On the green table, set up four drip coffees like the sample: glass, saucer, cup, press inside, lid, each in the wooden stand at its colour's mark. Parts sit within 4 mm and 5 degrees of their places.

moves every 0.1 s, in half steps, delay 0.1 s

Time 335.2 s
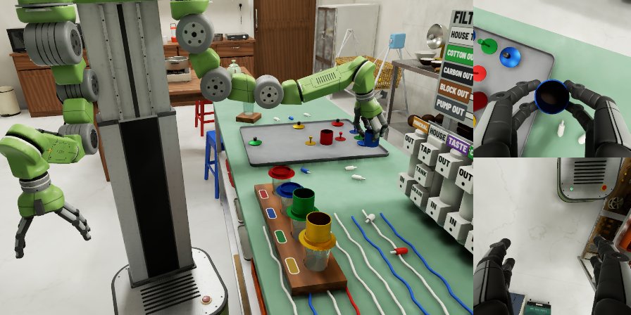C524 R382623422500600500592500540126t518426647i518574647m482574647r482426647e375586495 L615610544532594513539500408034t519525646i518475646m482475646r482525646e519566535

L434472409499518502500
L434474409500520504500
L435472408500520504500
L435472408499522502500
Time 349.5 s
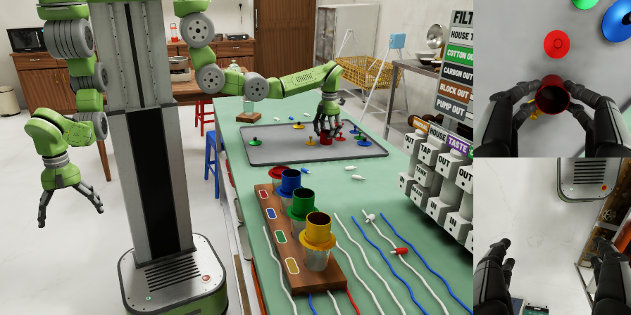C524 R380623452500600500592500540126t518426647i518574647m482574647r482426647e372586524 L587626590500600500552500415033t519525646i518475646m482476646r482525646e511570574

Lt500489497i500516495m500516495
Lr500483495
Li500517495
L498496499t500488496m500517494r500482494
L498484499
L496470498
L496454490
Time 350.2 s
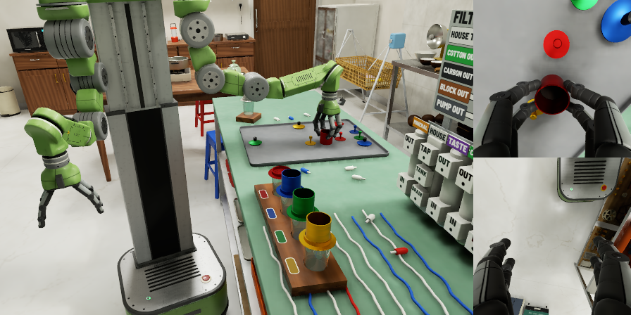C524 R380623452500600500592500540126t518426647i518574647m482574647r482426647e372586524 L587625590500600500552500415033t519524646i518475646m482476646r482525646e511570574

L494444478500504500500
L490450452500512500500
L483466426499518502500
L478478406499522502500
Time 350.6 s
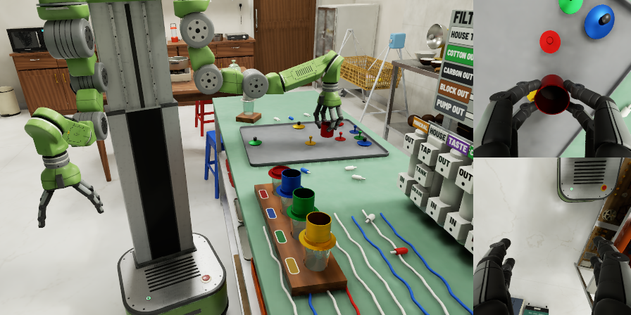C524 R380623452500600500592500540126t518426647i518574647m482574647r482426647e372586524 L586616585501600500549500413033t519524646i518475646m482476646r482525646e510566572

L474482396500524500500
L469484394500524500500
L465484397499526502500
L462484400497526501500
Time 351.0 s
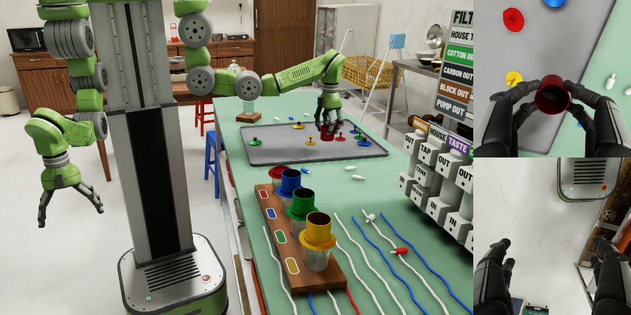C524 R380623452500600500592500540126t518426647i518574647m482574647r482426647e372586524 L581612564501600501534500406033t519524646i518475646m482476646r482525646e505566564

L459486401497526501500
L457486402499526502500
L454484403499528502500
L449484403497528501500
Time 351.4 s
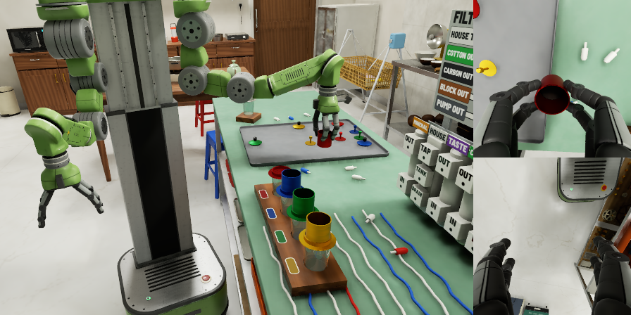C524 R380623452500600500592500540126t518426647i518574647m482574647r482426647e372586524 L573609543501600500516500401033t519524646i518475646m482476646r482525646e499566557

L446484406498528499500
L443484407500528500500
L440484410499528502500
L437484411499530502500
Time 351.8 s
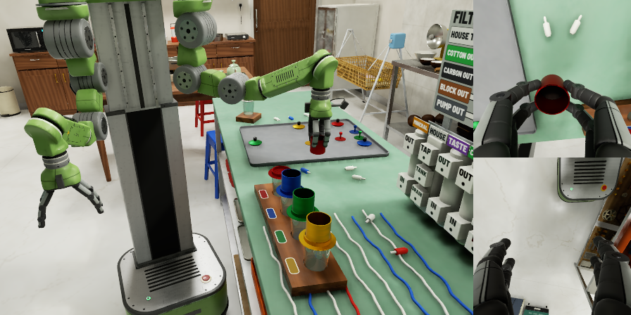C524 R380623452500600500592500540126t518426647i518574647m482574647r482426647e372586524 L562606522501600500495500400033t519524646i518475646m482476646r482525646e493565551

L436484415497530501500
L434480418497528501500
L436476425499526502500
L443460435499524502500
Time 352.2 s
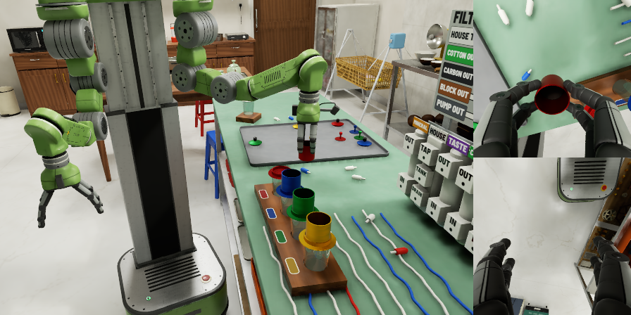C524 R380623452500600500592500540126t518426647i518574647m482574647r482426647e372586524 L549603504501600500474500403033t519524646i518475646m482476646r482525646e488563547

L448448443499522502500e491472479
L445456445497522501500
L440478442498522499500i501518494m501517495r501483494
L445504451500520500500
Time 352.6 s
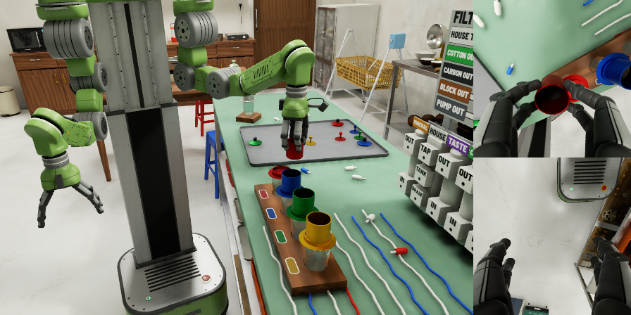C524 R380623452500600500592500540126t518426647i518574647m482574647r482426647e372586524 L537594491500600500458500409033t519524646i518475646m482476646r482525646e485558542

L455522462499516502500
L474528478499510502500
L488524493
L496514500
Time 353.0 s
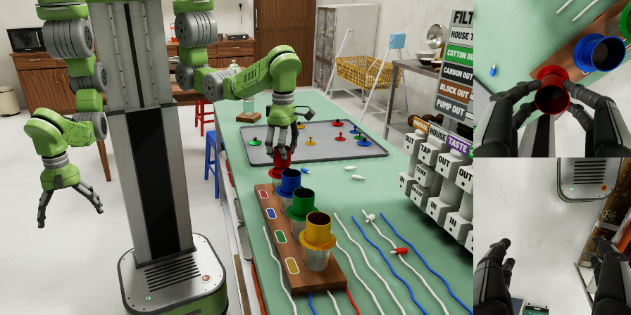C524 R380623452500600500592500540126t518426647i518574647m482574647r482426647e372586524 L528597483500600500448500415033t519524646i518475646m482476646r482525646e482560540

hold
L499500502
Lt499489496i501518494m501517494r501483494
Li501518494m501517494r501483494
Li501518495m501517495r501483495
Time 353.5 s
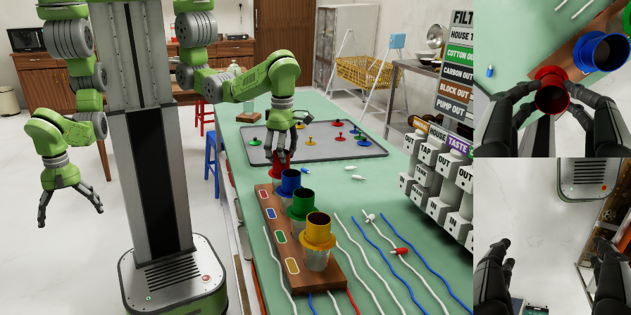C524 R380623452500600500592500540126t518426647i518574647m482574647r482426647e372586524 L527600482500600500448500415033t519524646i518475646m482476646r482525646e482562540

Li501517495m501517495r501483495
Li501517495m501517495r501483495
Li501517495m501517495r501483495
Li501517495m501517495r501483495
Li501517495m501517495r501483495
L499502502i501517494m501517494r501483494
L501506503i501517494m501517494r501483494
L501508503i501517495m501517495r501483495
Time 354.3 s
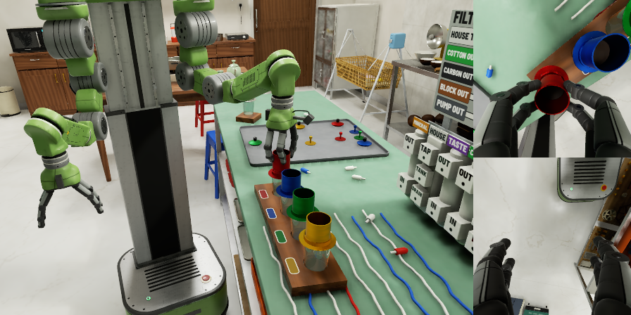C524 R380623452500600500592500540126t518426647i518574647m482574647r482426647e372586524 L527600482500600500448500415033t519524646i518475646m482476646r482525646e482562540

L499510502i501517495m501517495r501483495
L497512503i501517495m501517495r501483495
L498510504i501517495m501517495r501483495
L499508502i501517495m501517495r501483495
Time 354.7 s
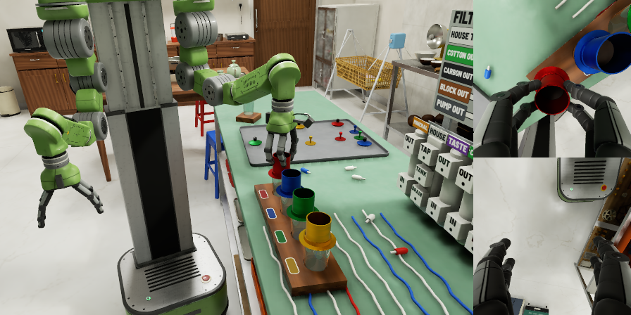C524 R380623452500600500592500540126t518426647i518574647m482574647r482426647e372586524 L527602482500600500447500415033t519524646i518475646m482476646r482525646e482564540

L500506500i501517495m501517495r501483495
Li501517495m501517495r501483495
Li501517495m501517495r501483495
Li501517495m501517495r501483495
Lt500491497i501513496m501513496r501487496
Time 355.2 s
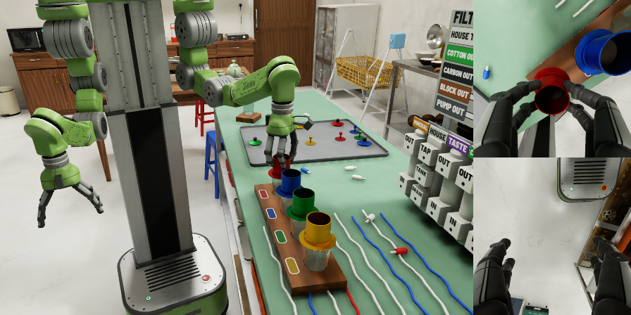C524 R380623452500600500592500540126t518426647i518574647m482574647r482426647e372586524 L527603482500600500448500415034t519525646i518475646m482475646r482525646e482565540

Lt500497499i500505499m500504499r500495499
Lt500501500i500499500m500499500r500501500
Lt500501500i500499500m500499500r500501500
Lt500502500i500498500m500498500r500502500
Lt500502500i500498500m500498500r500502500
Lt500506500i500494500m500494500r500506500
Lt500508500i500492500m500492500r500508500
hold
Lt500504501
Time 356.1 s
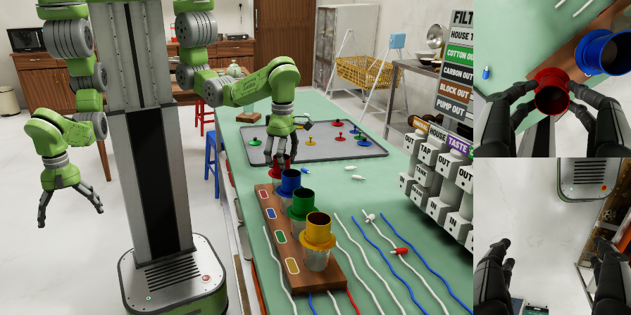C524 R380623452500600500592500540126t518426647i518574647m482574647r482426647e372586524 L527604482500600500448500415047t519532646i518469646m482469646r482532646e482565540

hold
Lm500499501
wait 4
L498498504i500499501
hold
hold
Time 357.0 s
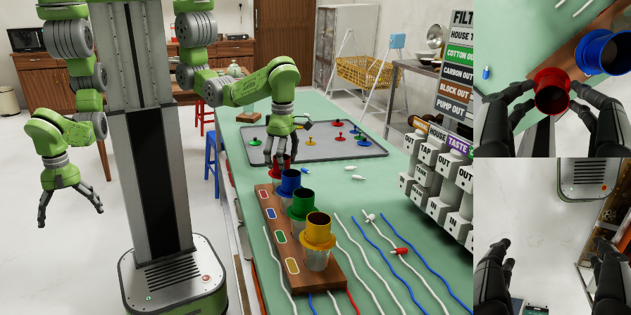C524 R380623452500600500592500540126t518426647i518574647m482574647r482426647e372586524 L527604482500600500448500415055t519536647i518465646m482464647r482535646e482565540

hold
R499494502 L499494502
R499482502e500482500 L499482502e501484498
R499466502e501468498 L499466502e501470498
R499458502e501460498 L499456502e501460498
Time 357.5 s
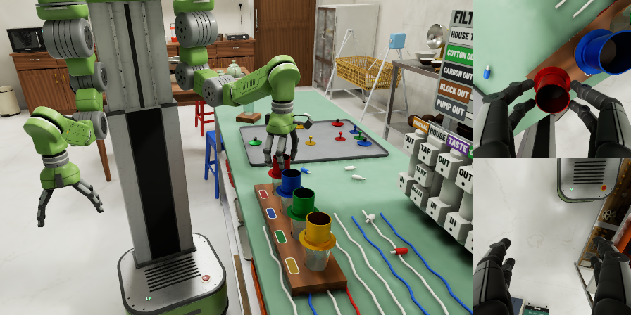C524 R380622452500600500592500540126t518426647i518574647m482574647r482426647e372585524 L527602483500600500448500415056t519536647i518464647m482464647r482535646e482564540

R499462502e500462500 L499462502e501462498
R499476502e500474500 L499476502e501474498
hold
L499498502
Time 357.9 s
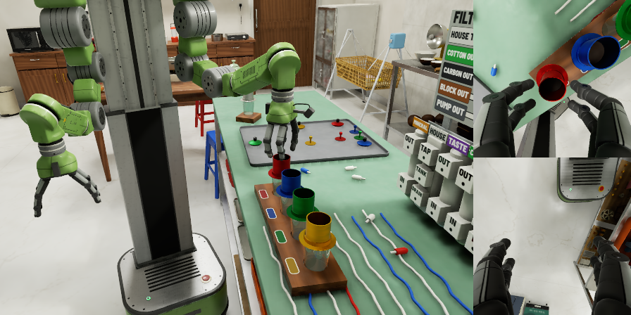C524 R380615452500600500592500540126t518426647i518574647m482574647r482426647e372577524 L527595483500600500448500415056t519536647i518464647m482464647r482535646e482556540

hold
hold
hold
L502486505
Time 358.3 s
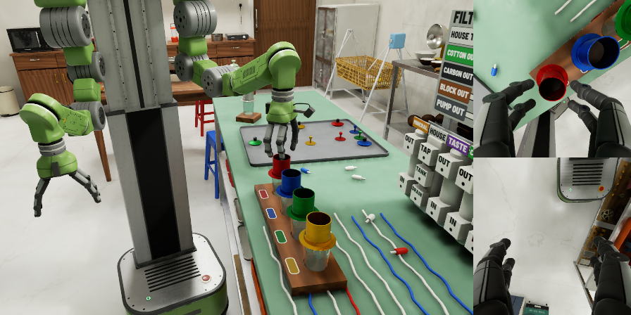C524 R380614452500600500592500540126t518426647i518574647m482574647r482426647e372577524 L527595483500600500448500415056t519536647i518464647m482464647r482535646e482556540

L510474513499498497500
L524470530498490495500
L538476548496482494500
L551488569495476491500
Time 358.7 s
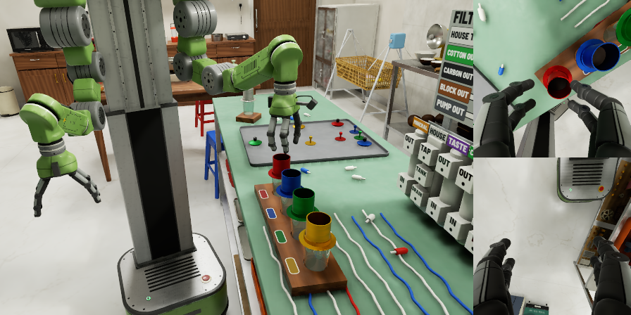C524 R380614452500600500592500540126t518426647i518574647m482574647r482426647e372577524 L530591485502600499450500413056t519536647i518464647m482464647r482535646e482554542

R499498502 L561500582495472487500
L563514589496470488500
L560524590497470486500
L555528590497470486500
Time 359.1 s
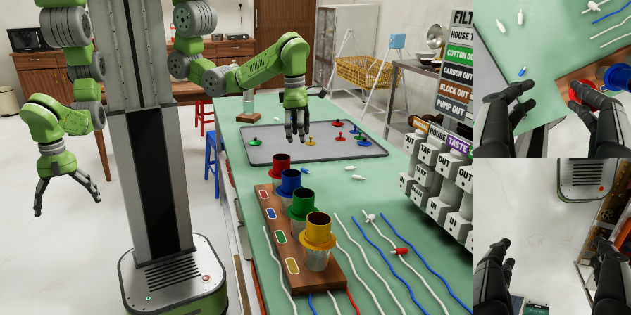C524 R380614452500600500592500540126t518426647i518574647m482574647r482426647e372577524 L544591503511599496470499405056t519536647i518464647m482464647r482535646e481558549

L551528591499470487500
L549528594499470487500
L546530597500470485500
L542528598502470486500
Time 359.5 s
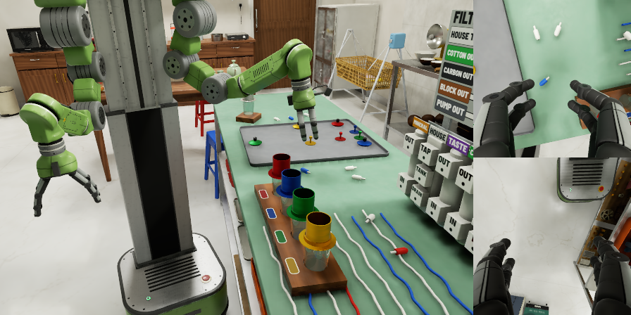C524 R380614452500600500592500540126t518426647i518574647m482574647r482426647e372577524 L555597522521598497491499400056t519536647i518464647m482464647r482535646e480566555

L539528599502470486500
L536528600502470486500
L534528601504470486500
L529526601505470487500
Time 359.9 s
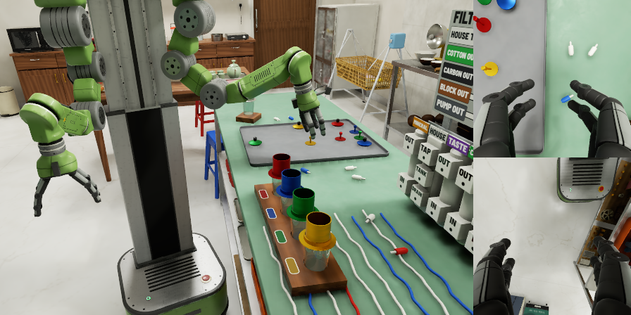C524 R380614452500600500592500540126t518426647i518574647m482574647r482426647e372577524 L564603543530595503513499401056t519536647i518464647m482464647r482535646e477572560

L527526602506470485500
L522528602506472485500
L520528604505472487500
L517528605505472487500
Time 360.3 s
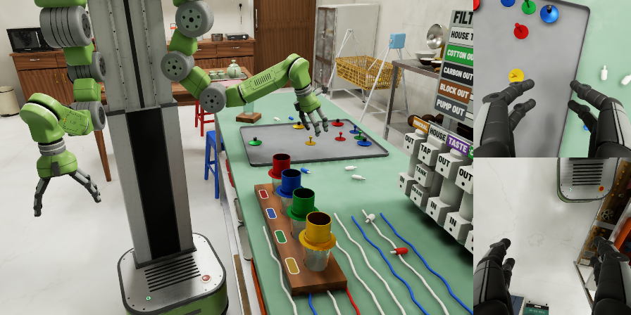C524 R380614452500600500592500540126t518426647i518574647m482574647r482426647e372577524 L569608562536592512531500405056t519536647i518464647m482464647r482535646e474576563

L513528603505472487500
L508526594507476488500
L505522582508480490500
L501516559506484492500
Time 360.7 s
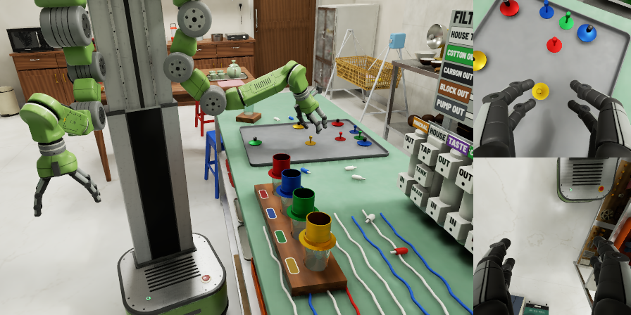C524 R380614452500600500592500540126t518426647i518574647m482574647r482426647e372577524 L573615585541588523550500413056t519536647i518464647m482464647r482535646e473579565

L502508538504490495500
L501502518
hold
hold
